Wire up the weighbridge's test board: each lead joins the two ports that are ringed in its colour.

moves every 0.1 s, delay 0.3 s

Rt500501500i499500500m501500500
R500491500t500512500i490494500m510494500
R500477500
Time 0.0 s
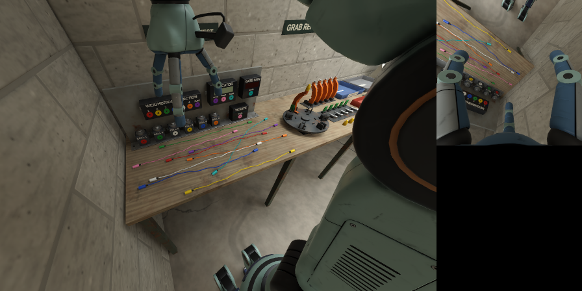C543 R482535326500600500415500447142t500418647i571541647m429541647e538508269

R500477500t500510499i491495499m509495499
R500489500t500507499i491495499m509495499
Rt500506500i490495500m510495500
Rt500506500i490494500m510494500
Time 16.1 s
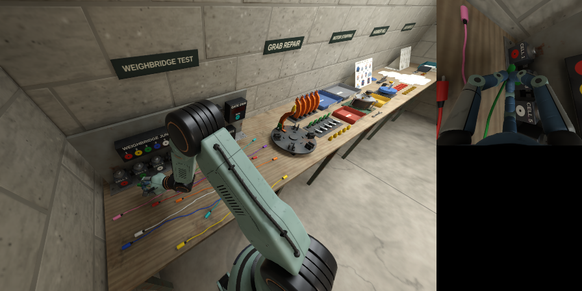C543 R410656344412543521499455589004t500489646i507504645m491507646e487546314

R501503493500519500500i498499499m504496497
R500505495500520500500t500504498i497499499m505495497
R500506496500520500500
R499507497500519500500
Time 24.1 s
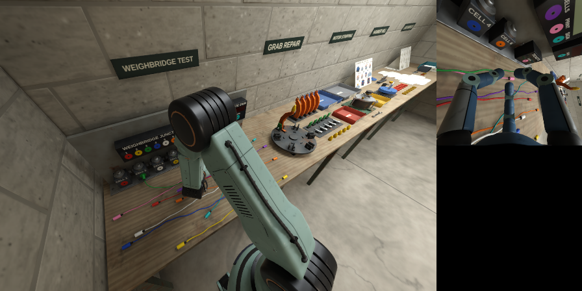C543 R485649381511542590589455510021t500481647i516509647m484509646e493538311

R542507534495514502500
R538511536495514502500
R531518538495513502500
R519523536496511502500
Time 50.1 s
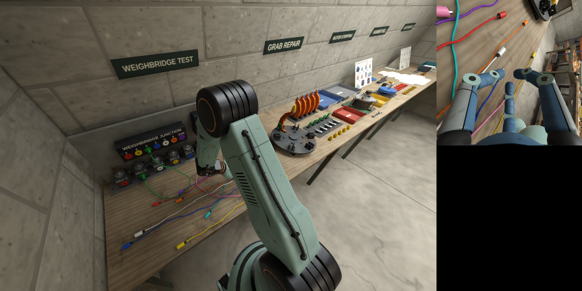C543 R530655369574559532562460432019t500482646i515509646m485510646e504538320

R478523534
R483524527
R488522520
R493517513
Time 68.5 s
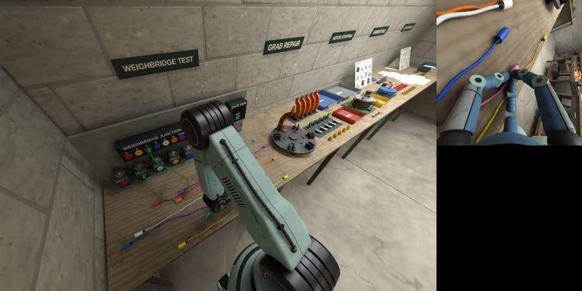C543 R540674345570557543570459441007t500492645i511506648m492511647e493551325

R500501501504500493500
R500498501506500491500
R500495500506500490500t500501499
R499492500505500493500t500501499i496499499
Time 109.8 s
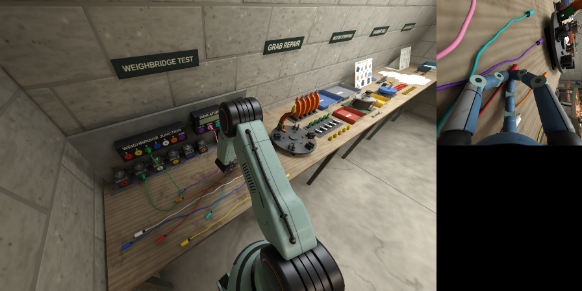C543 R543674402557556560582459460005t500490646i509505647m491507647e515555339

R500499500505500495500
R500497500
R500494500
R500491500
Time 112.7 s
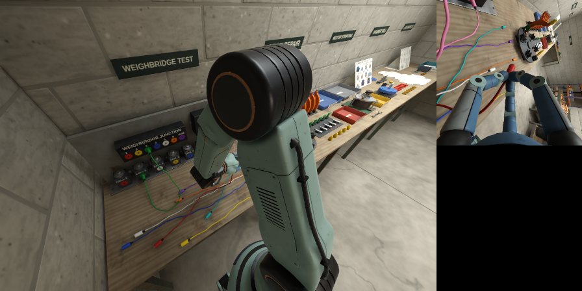C543 R520626361553547570583456466002t500490646i506503645m492507647e512517292

R449497478500486500500
R449498479500486500500
R448498480501486500500
R448498482501485500500
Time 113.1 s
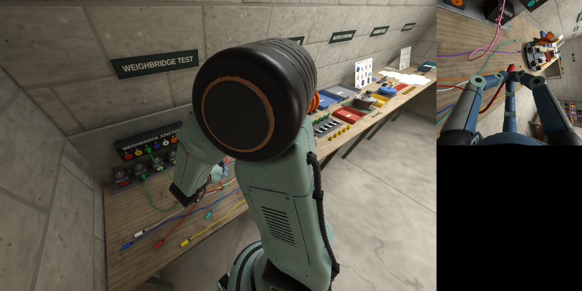C543 R501624352541547578588456480002t500490646i506503645m492507647e509516286

R447498484501484500500
R448499487501484500500
R447500490501483500500
R447500492501483500500
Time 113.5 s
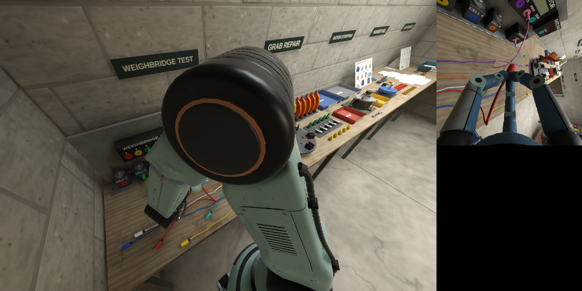C543 R476623343522546586590456501002t500490646i506503645m492507647e502517279

R447500495502482500500
R446501498502481500500
R447502500502482501500
R446502501502481501500
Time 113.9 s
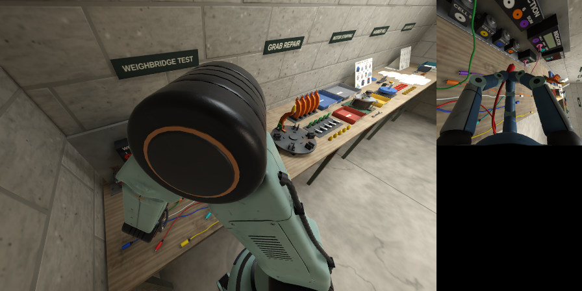C543 R453623338500544590587455522002t500490646i506503645m492507647e496520277

R447502501502481501500
R449502503502482501500
R454503509502484501500
R462503515501487501500
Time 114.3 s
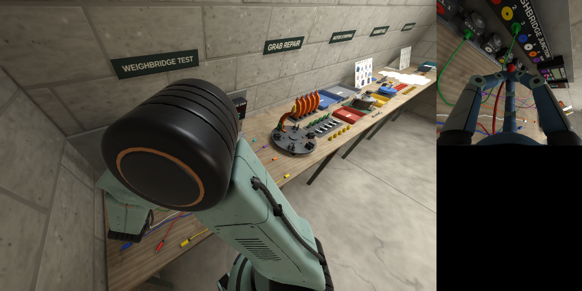C543 R432623338479542589579454540002t500490646i506503645m492507647e491523278

R471503519501491501500
R478503520501493500500
R484502518
R490501514500497501500
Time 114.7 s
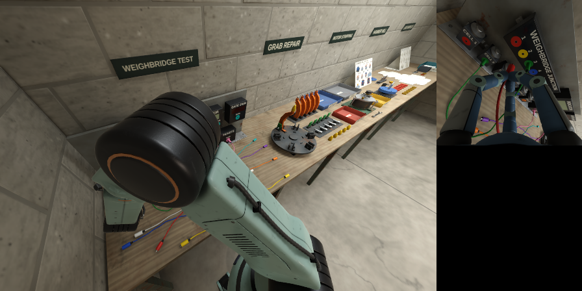C543 R410625342458539582568454557002t500490646i506503645m492507647e485529282

R495500508i498499499
Rt500503499m504495498
hold
hold
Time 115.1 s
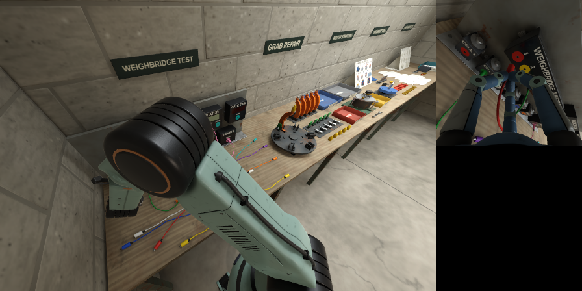C543 R404625348454539580565454560002t500490646i506503645m492507647e483531285

hold
hold
hold
hold
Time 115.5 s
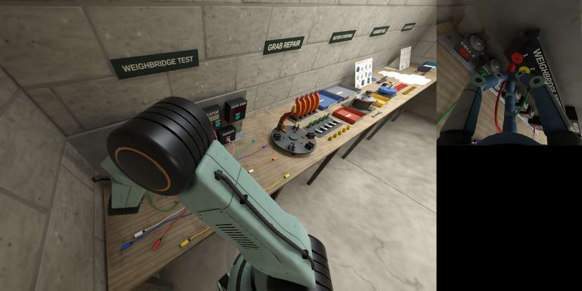C543 R403625349453538579565454561002t500489647i506503645m492507647e483531286

hold
hold
hold
R498500504499502499500
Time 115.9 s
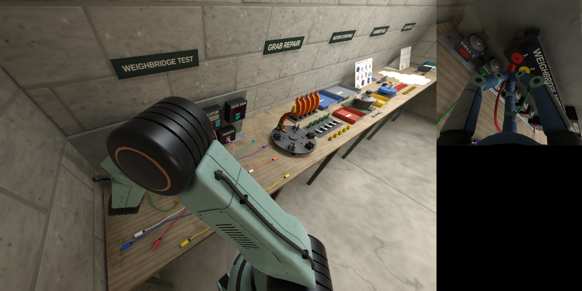C543 R403625349453538579565454561002t500489647i506503645m492507647e483531286

R496500508498503499500
R495500511498503499500
R494499512498504499500
R493499512498503499500
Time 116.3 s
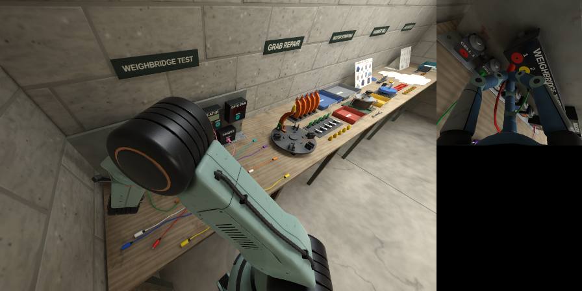C543 R403625349454539580565454560002t500489647i506503645m492507647e483532286

R494499510
R495500509
R496500507
R498500504
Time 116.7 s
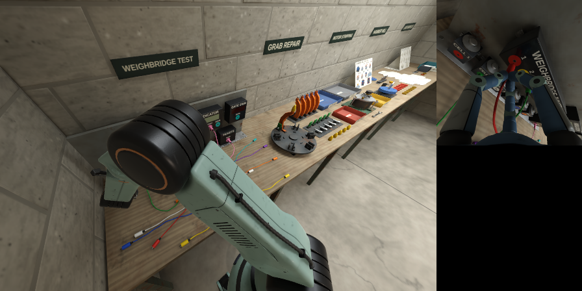C543 R400625355459543581568455558002t500489647i506503645m492507647e482534288

hold
hold
hold
hold
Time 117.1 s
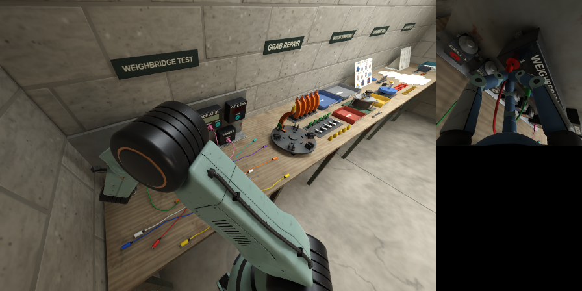C543 R399625357459543581568455558002t500490646i506503645m491507647e481534289

Rt500504498i497499498m506495496
Rm507495496
R500500500501501501500
R502501496503502502500
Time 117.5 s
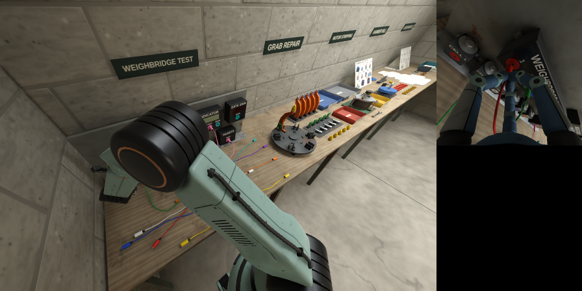C543 R399625357459543581568455558002t500490646i506503645m491507647e481534289

R503501492505503502500m505495497
R505501489506504502500t500503499i499499500
R505500490505504502500
R504500492504503502500
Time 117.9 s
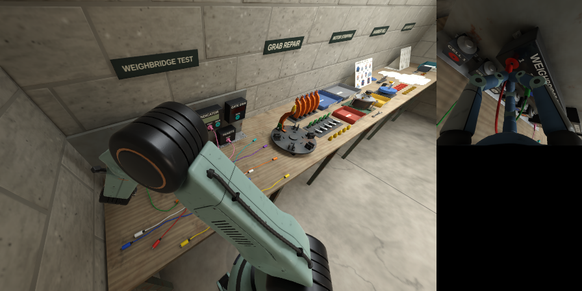C543 R400626356460540582569454556001t500490646i505503645m492507647e480535287

R503501495i498499499
R501501498501501500500
hold
hold
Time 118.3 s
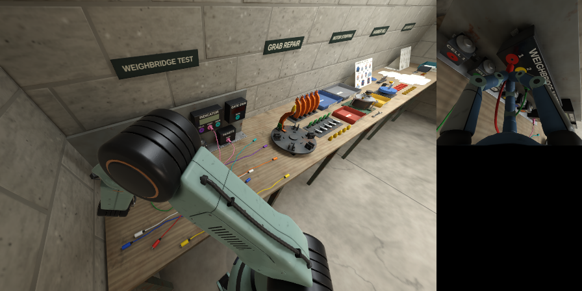C543 R402625352463533587573453550002t500490646i506503646m492507647e478536286

hold
hold
R499500501499500500500
R498499503497500499500
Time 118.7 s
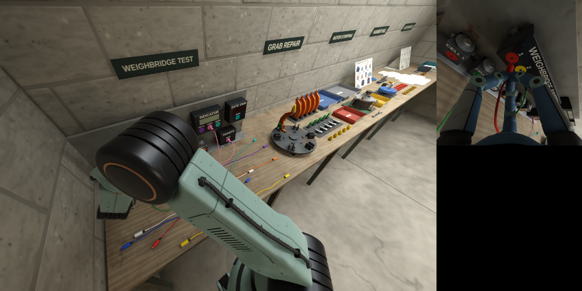C543 R402625352463533587573453548002t500490646i506503645m492507647e478536285

R497499506496499499500
R496499507496499499500
R495500508
R495500508499500499500
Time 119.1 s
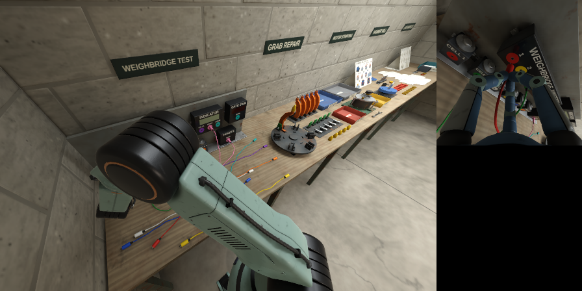C543 R402625352464534587573453549002t500490646i506503645m492507647e478536286

R495500507
R496500506
R498500504
hold
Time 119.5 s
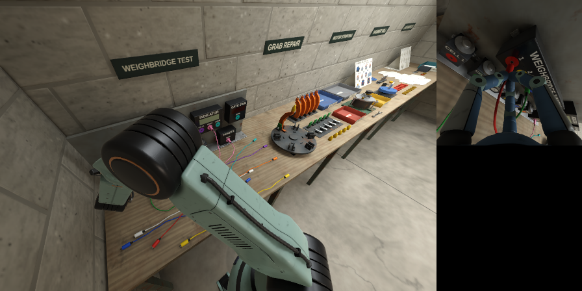C543 R400625356464538585572454552002t500490646i506503645m492507647e479536287

hold
R499500504505497502500t500505498i496498498m507494496
R499501505511495505500t500506497i495497497m508493495
R499502505513494506500i495497497m509493495
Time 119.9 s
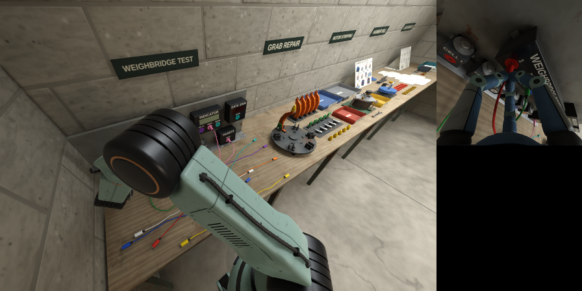C543 R399626357464539585572454552002t500490646i505503645m492507647e478537288

R498503505513493506500t500506497i495497497m509493494
R498502506513493507500
R497502507512493507500m510492494
R495501509507495505500
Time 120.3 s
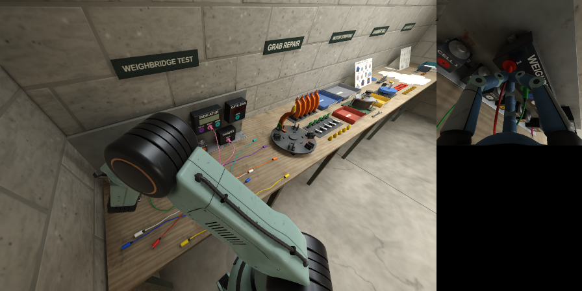C543 R399625358456524586571451550001t500491646i505503645m491507648e476539290

R493501512
R491500513
R490499514501500501500
R491500515
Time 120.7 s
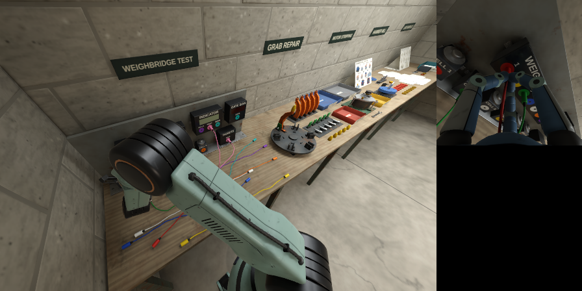C543 R398626359447510584571450550001t500491645i504503645m491508647e473544293

R492500513t500505499i498498499m508491496
R495500510
R497500506
R499500503
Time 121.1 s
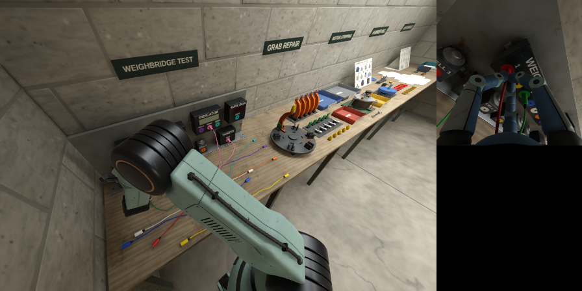C542 R397626360447510585571450550001t500491645i503503644m492509647e472545294

R500500501
R501500500i496497497m508491494
R501500499t500507497i495497497m509491494
R501500499
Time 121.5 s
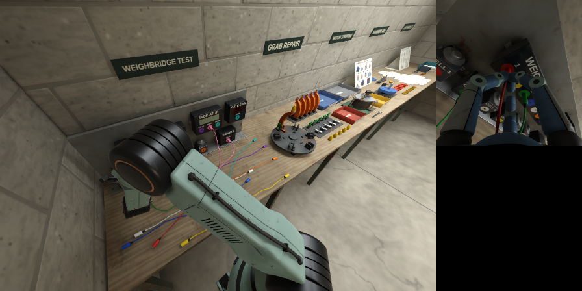C543 R398626358447509584571450550001t500491646i504503645m492508648e473545293

Rt500505498i497498499m507492496
Rt500504499i499499500m505493497
Rt500504498
Rt500505498i498499499
Rm506493496
Rt500504498i499499499m505494496
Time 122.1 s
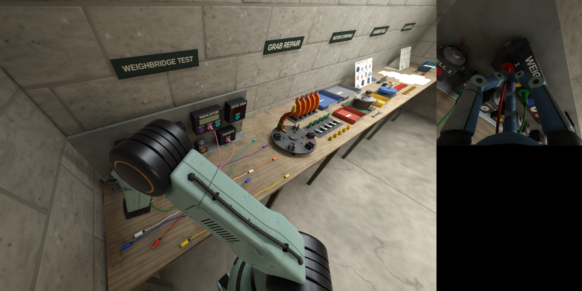C543 R399626358447509585571450550002t500490647i505503645m492508648e473545292

Rt500499499i504502500m499497498
Rt500493499i509505501m494500498
Rt500492499i511506501m492501499
Rt500493500i508505501m492502500
Rm496502500
Rt500499500
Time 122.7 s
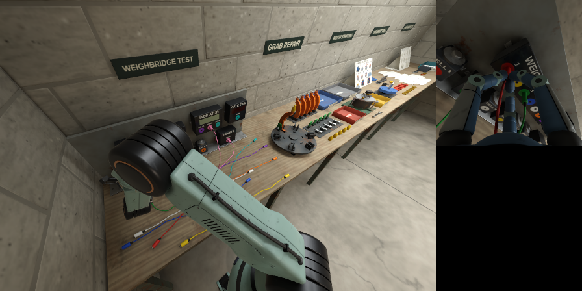C543 R399626357447509585571450550009t500486646i510505646m489507646e473545292

hold
R501496498
R504490494
R508486487499500499500
R513487479497500498500
